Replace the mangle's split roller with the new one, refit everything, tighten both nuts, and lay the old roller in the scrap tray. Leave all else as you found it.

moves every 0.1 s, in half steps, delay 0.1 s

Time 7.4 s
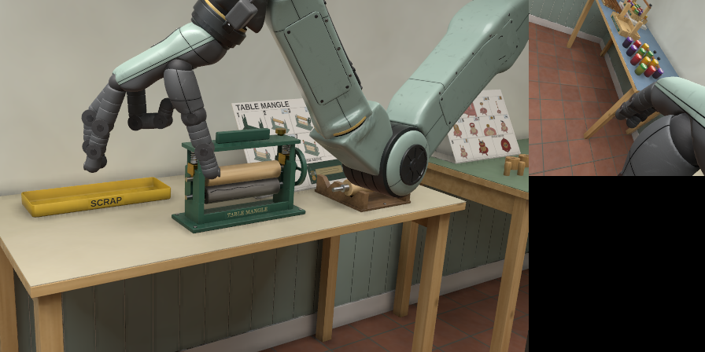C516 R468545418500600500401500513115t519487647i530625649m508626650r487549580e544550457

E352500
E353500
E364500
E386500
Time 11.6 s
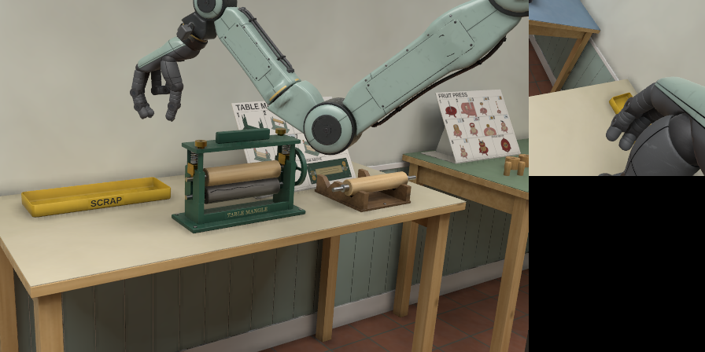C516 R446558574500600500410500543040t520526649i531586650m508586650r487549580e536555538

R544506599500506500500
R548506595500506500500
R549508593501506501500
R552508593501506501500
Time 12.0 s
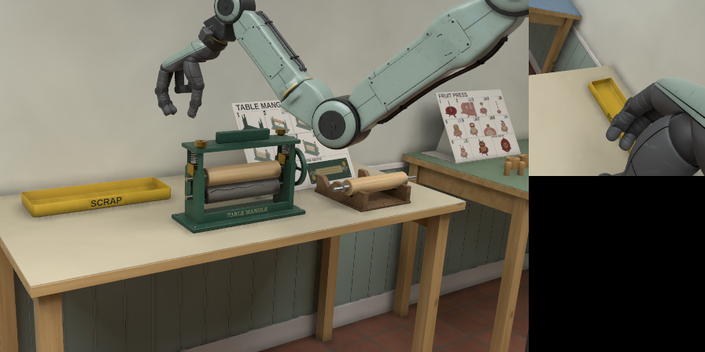C516 R456560596500600499412501547040t520526649i531586650m508586650r487549580e542554549

R555508590500506500500
R556508589501506499500
R562510589501506499500
R566510585500506500500
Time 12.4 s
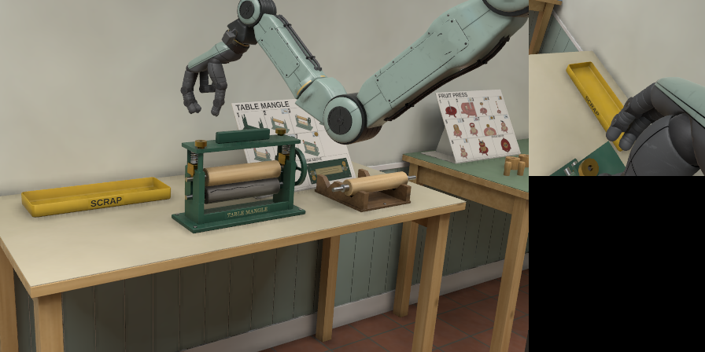C516 R468562617500600500414500551040t520526649i531586650m508586650r487549580e548554559

R569510582501506501500
R570510577501506501500
R574514576500506500500
R576514574501506499500
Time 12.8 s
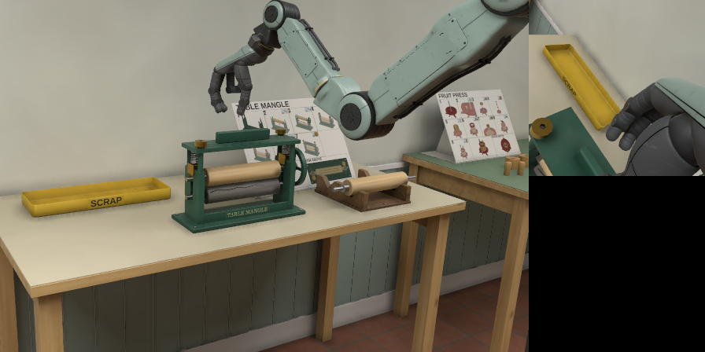C516 R483564635500600500416500555040t520526649i531586650m508586650r487549580e557554567

R577512573501506499500
R580514570500506500500
R580514570500506500500
R577514567500506500500
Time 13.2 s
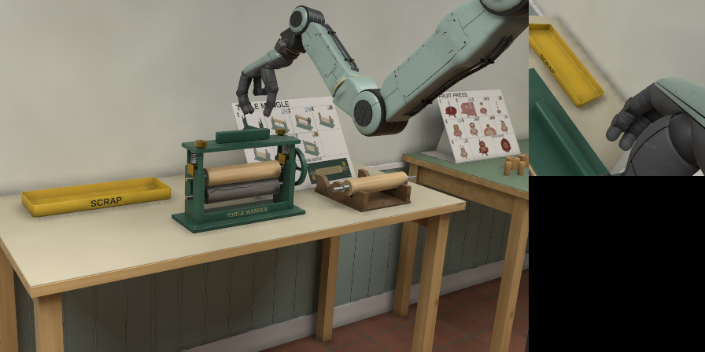C516 R501567652500600500419500558040t520526649i531586650m508586650r487549580e566553574

R567512560501506499500
R554508548
R530504526501502501500
hold
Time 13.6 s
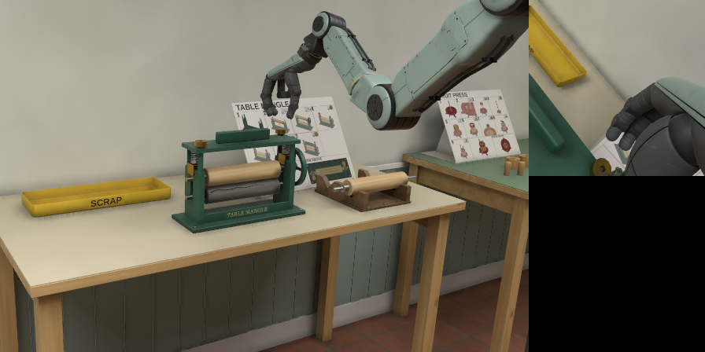C516 R516570665500600499421501561040t520526649i531586650m508586650r487549580e573550580

hold
hold
hold
hold
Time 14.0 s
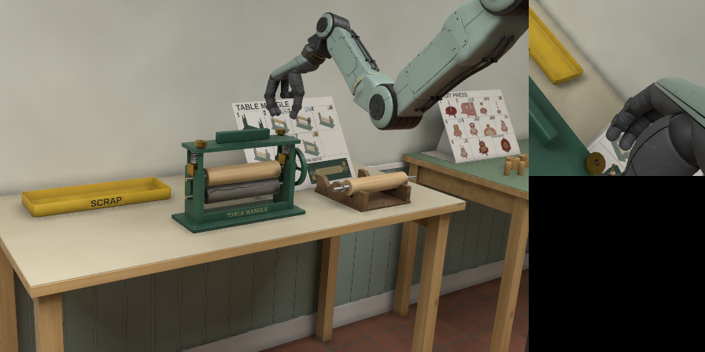C516 R517570666499600500421500561040t520526649i531586650m508586650r487549580e574551580

R497516500
R494534500500500497500
R493540502
R496536502
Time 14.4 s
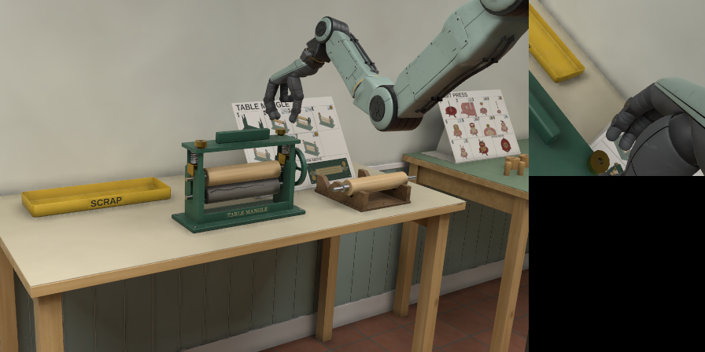C516 R516574666500600500421501562040t520526649i531586650m508586650r487549580e574551579

R499532501
R500528506
R492518531
R482506557
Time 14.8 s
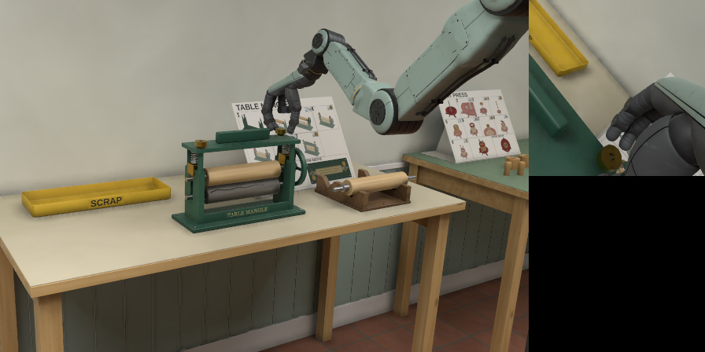C516 R516581667501600500421501561040t520526649i531586650m508586650r487549580e574553578

R465498552
R448498528
R447498492t502504500
R461498460
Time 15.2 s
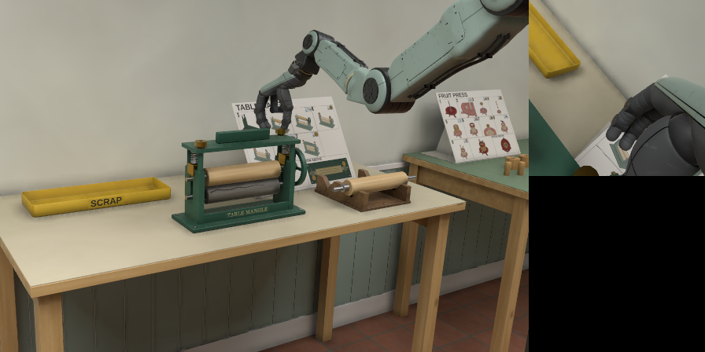C516 R509582677501600499421502561043t517524649i531586650m508586650r487549580e570541586

R491500445t505501500
R524502448t505497501
R547502473500500500500t503492501
R557504504t499490502
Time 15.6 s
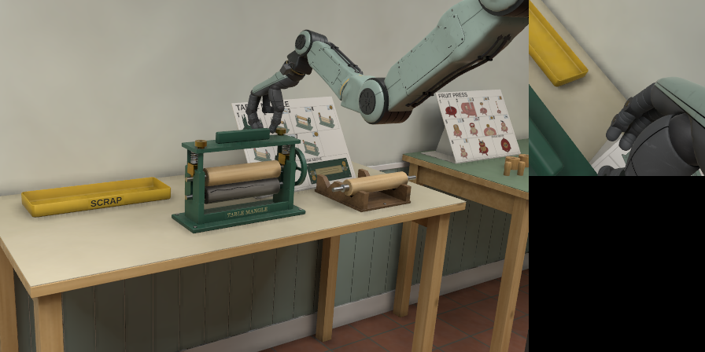C516 R506582668501600500421500561032t522535647i531586650m508586650r487549580e569549579

R541502536t496490501
R514500555t491494501
R479500549t490502499
R451500528t494507499
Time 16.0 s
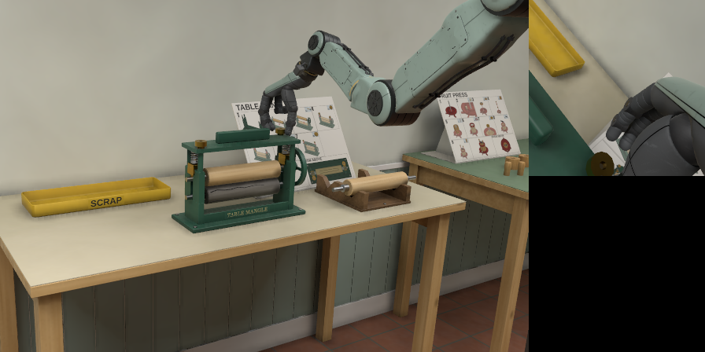C516 R514582673501600500421501561049t523518650i531586650m508586650r487549580e573547582

R447498492t498507499
R461496460t502507500
R491500445t506503500
R522502444t508498501
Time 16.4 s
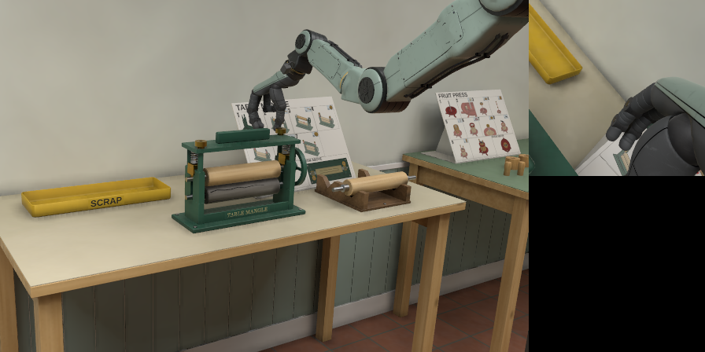C516 R504582674501600500421501561036t512530647i531586650m508586650r487549580e568543584

R547506470t507491502
R560506504t503487503
R545504537t497486502
R517502558t491489501
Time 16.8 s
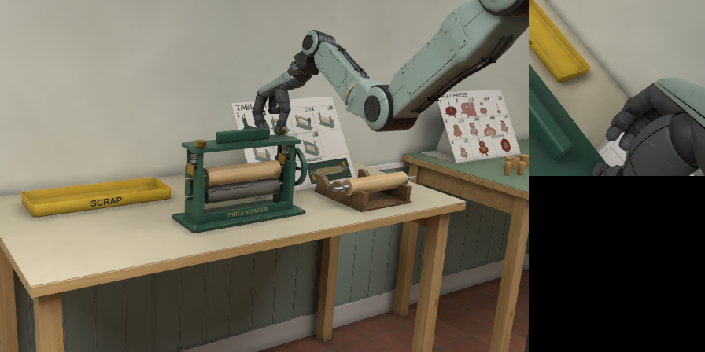C516 R511582667501600500421500561035t529532648i531586650m508586650r487549580e572551579

R482502551t490499500
R451500528t492506499
R446498490t496506499
R459496462t501508499
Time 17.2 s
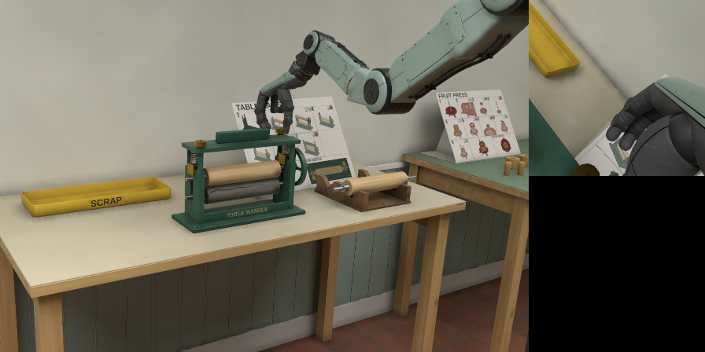C516 R509583677501600499421501561049t515518649i531586650m508586650r487549580e570542586

R490500444t507505500
R521504443t511499502
R546506466t510490503
R561508500t505485503
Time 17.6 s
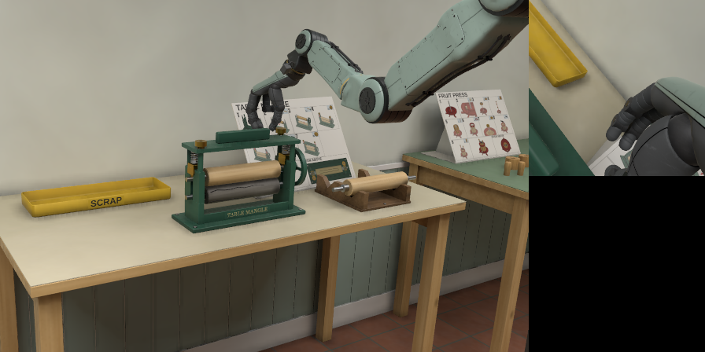C516 R505581668500600501421500561027t518540646i531586650m508586650r487549580e569549580

R546506536t498484502
R518504556t493488501
R483502553t491498500
R453500530t493505500
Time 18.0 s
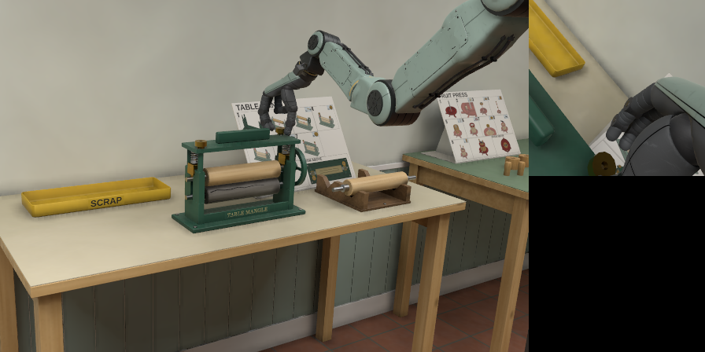C516 R513582673501600500421501561050t525516649i531586650m508586650r487549580e572547582

R445498492t496508500
R458496460t500509500
R487498441t507508500
R520504441t512501501
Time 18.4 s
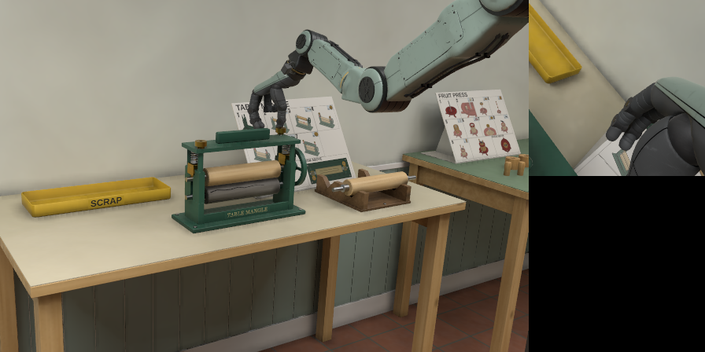C516 R505582675501600500421501561039t509528648i531586650m508586650r487549580e568543584

R546508466t511491502
R561508500t505485503
R546504536t498485502
R518504556t492488501
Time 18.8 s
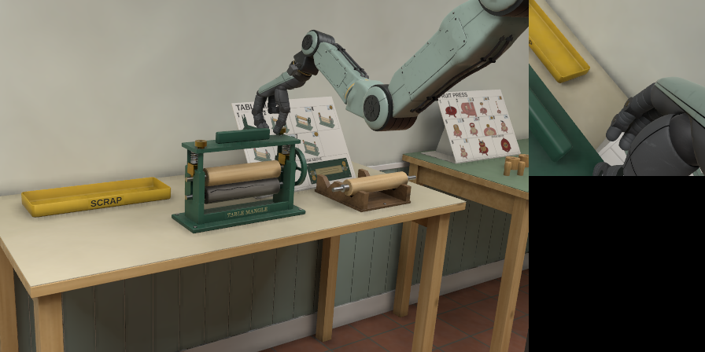C516 R510582667501600500421500561034t529533648i531586650m508586650r487549580e572551579

R483502553t491497500
R454500531t492506499
R445498492t496509499
R456498459t500510499
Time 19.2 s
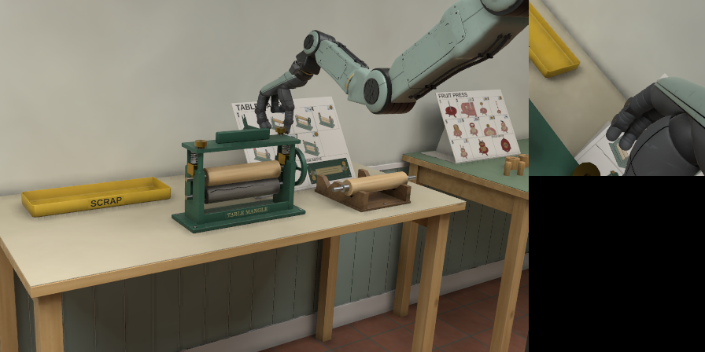C516 R510582677501600499421501561051t518516649i531586650m508586650r487549580e570542586

R486498442t506509500
R518504440t512501501
R546508463t511491503
R561508494t506485504
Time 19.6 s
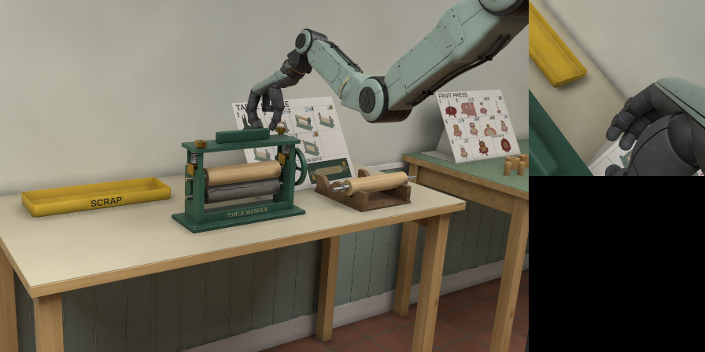C516 R505581668500600501420500561026t517540646i531586650m508586650r487549580e569548580

R547504512t499485503
Rt494489501
R504502504t494495500
Rt496500499
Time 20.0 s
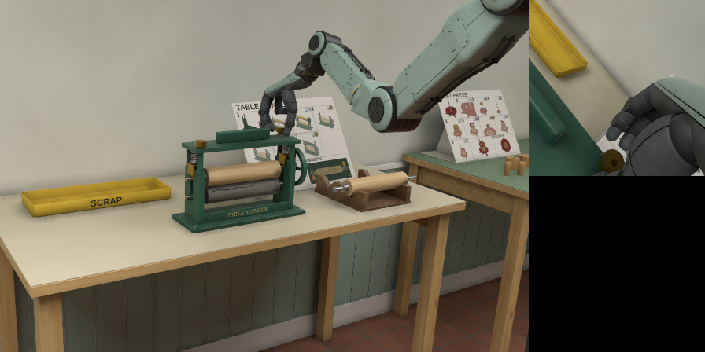C516 R514582668501600500421500561043t524523650i531586650m508586650r487549580e573552579

R498498496t497504499
hold
R501498499t499503500
Rt500502500
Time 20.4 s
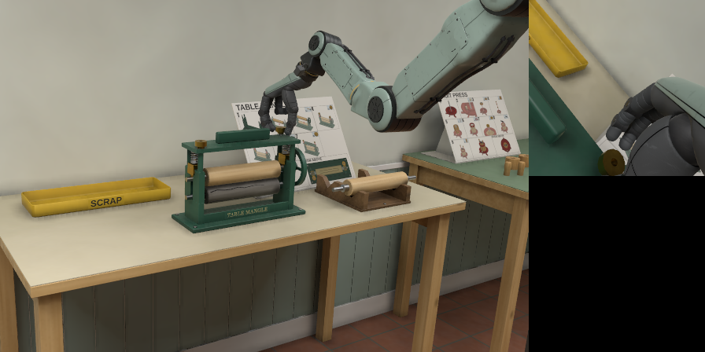C516 R514582668501600500421501561042t519525649i531586650m508586650r487549580e573552579

hold
hold
R499500499
Rt500502500
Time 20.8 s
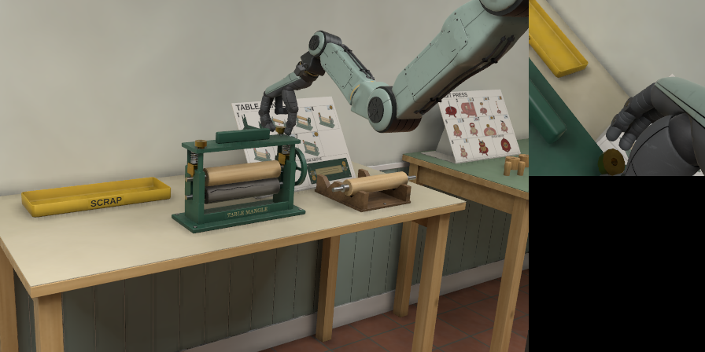C516 R514582668501600500421501561041t519526649i531586650m508586650r487549580e573552579

R499500513
R500500538t501502500
R487498548
R461498541t500507499
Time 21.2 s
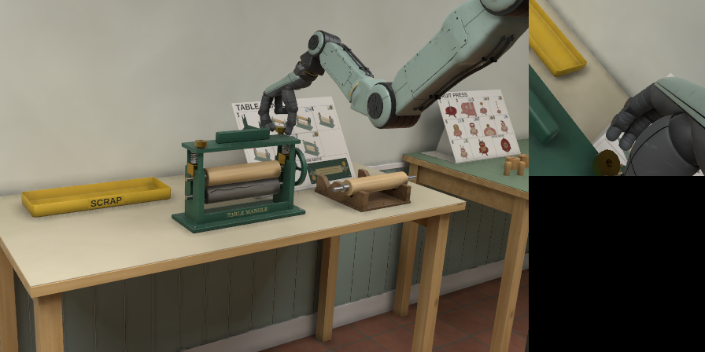C516 R514582671501600500421501561045t520521649i531586650m508586650r487549580e573549581

R445500511t501508499
R450500474
R475500451t503502500
R511500445t503498501
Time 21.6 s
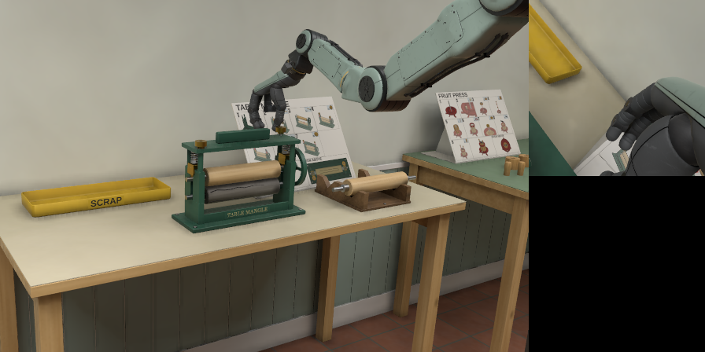C516 R504582675501600499421501561035t518531648i531586650m508586650r487549580e568542584

R540502464t502496501
R555502494t500495501
R550500506t497501500i500497500m500497500
R537494499t494505500i500495500m500495500
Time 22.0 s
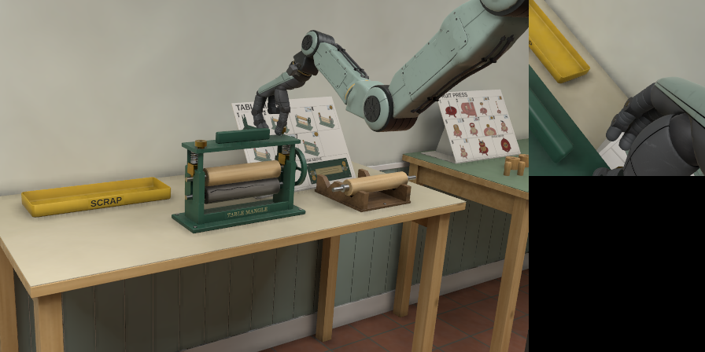C516 R510582667501600500421500561038t525529649i531586650m508586650r487549580e572552578

R518494492t497501500m500495500
R506496494t499498500i500495500m500495500
Ri500495500m500495500
Ri500495500m500495500
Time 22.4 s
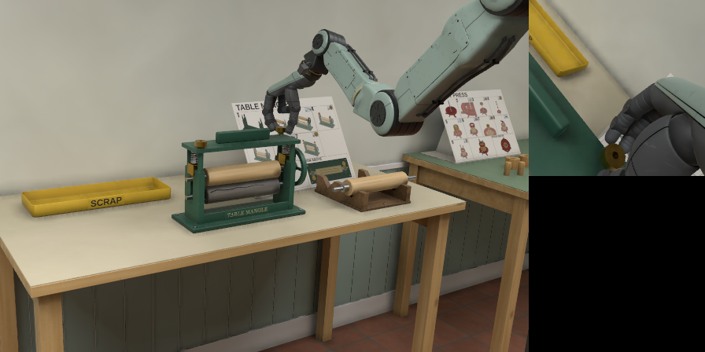C516 R515581666501600500421500561032t520530649i531580650m508580650r487549580e574553578

Ri500495500m500495500
R503500500t500502500i500499500m500499500
Rt501507499i499498499m500498499r500500499
Rt501514497i499495498m500495497r500500496
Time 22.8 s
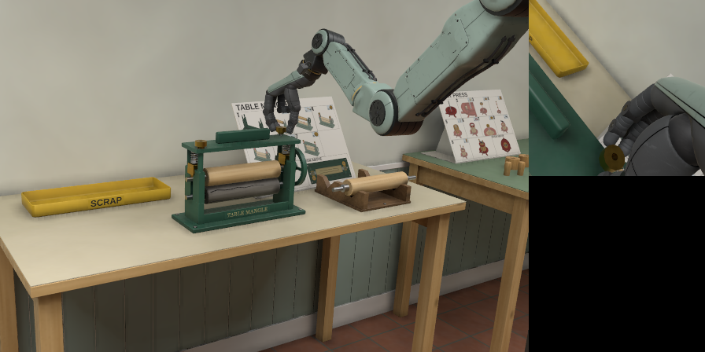C516 R515580666501600500421501561029t519528649i531576650m508577650r487549580e574553578

Rt501519495i498491497m500491496
Rt501515496r500500496
R501500499t501514496i499490497m499491497r500500497
Rr500500497
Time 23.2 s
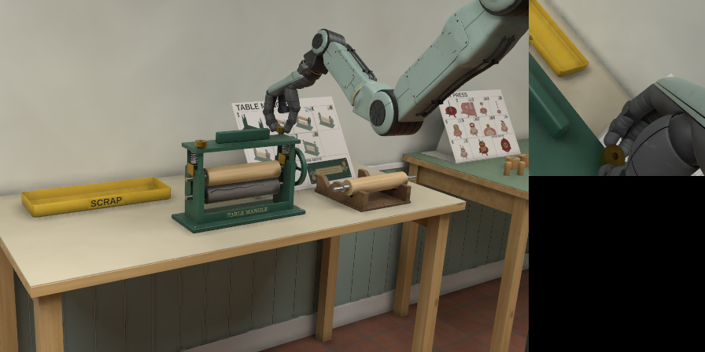C516 R515581666501600500421501561020t520537647i531576650m508576649r487549576e574553578

Rr500500497
Rm500491497r500501497
Rr500501497
hold
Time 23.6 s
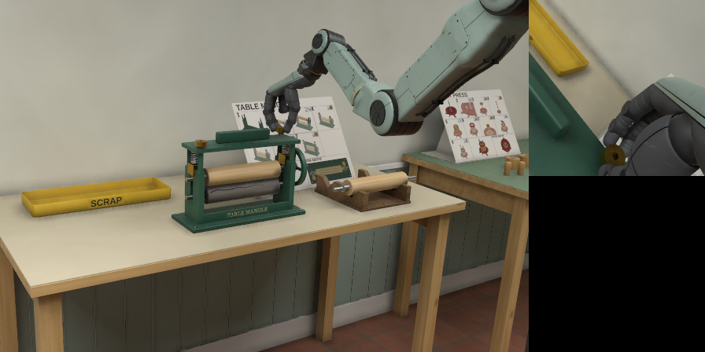C516 R515581666501600500421501561019t520537647i531575649m507575649r487549572e574553578

Rr500501497
hold
hold
R501488499r500502499
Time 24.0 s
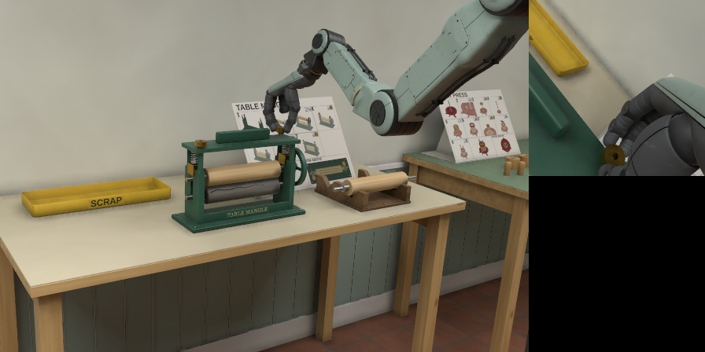C516 R515581666501600500421501561019t520537647i532575649m508575650r487550569e574553578

R501476499
R500460500
R506450497
R531464479500496500500
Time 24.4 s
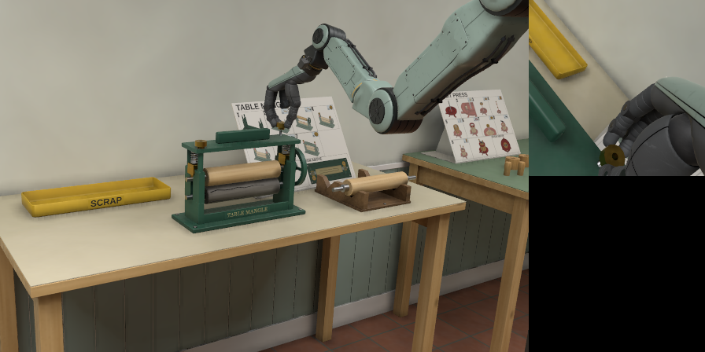C516 R516576666501600500421501561019t520536647i531575649m508575650r487552568e574552579

R558490462500490500500
R575518453500488500500
R579534451499490499500
R576544451499490499500
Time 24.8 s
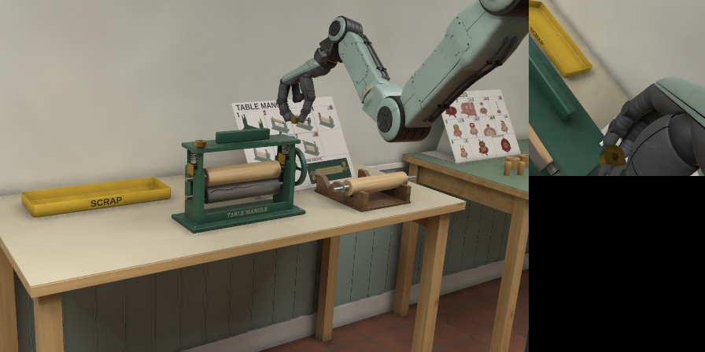C516 R527573659501600501418500557019t520536647i531575649m508575650r487552568e580558575

R572550453499488499500
R567560456499490499500
R561570462497492500500
R549582469496492499500
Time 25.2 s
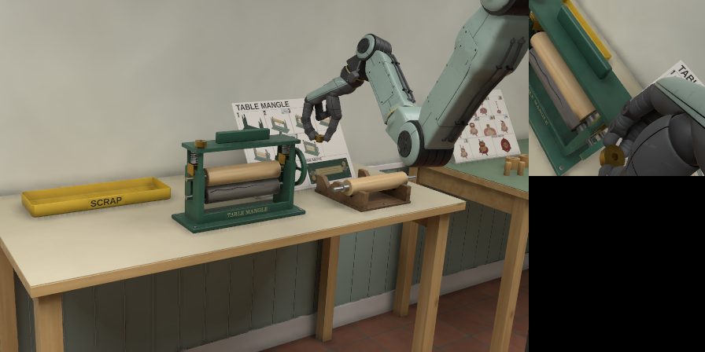C516 R543584649501600502414500550019t520536647i531574649m508575650r487552568e590569565

R533590479499494499500
R517596488
R508598494
R506598497499500499500
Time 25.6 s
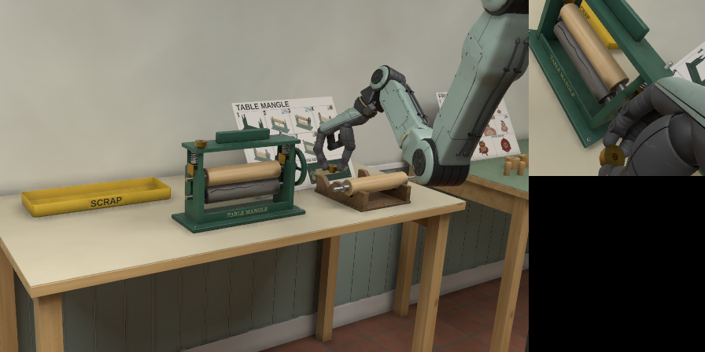C516 R551604644501600500412501547019t520536647i531574649m508575650r487552568e595575555

R501594499
R500578500
R500558500
R500532500503500500500
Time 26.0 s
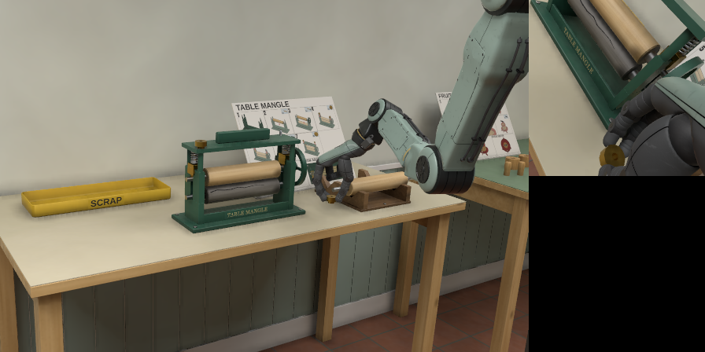C516 R551624644501600499411502546019t520536647i531574649m508575650r487552568e596578551

hold
hold
hold
hold
